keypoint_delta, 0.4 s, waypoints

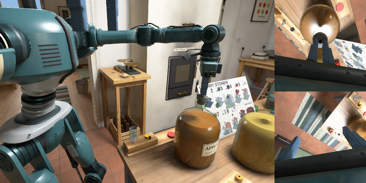R -65 -7 297, 0 100 0, 24 0 97, 110. L 261 225 575, 0 100 1, 30 -1 96, 13. Base. Camera 543, 0 37 93, 100 -1 0

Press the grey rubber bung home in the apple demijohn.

R500500500 L499511500499500499498500499
